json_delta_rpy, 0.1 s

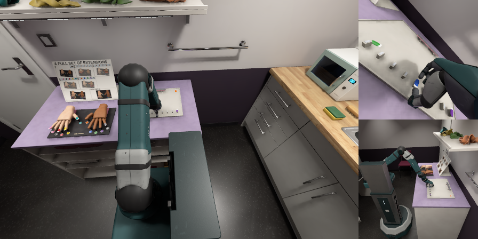R 52 -583 16, -2 0 -100, -2 -100 0, 18, tips 17 23 106, 17 70 108, 6 43 74. Base. Head -94 52. Camera -65 97 781, -4 -62 -78, -100 7 0

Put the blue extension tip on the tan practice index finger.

{"arm": {"grip": 0.14, "thumb": {"thumb_x": 0.9, "thumb_y": 5.2, "thumb_z": 0.0}, "index": {"index_x": 1.0, "index_y": -5.1, "index_z": 0.0}}}
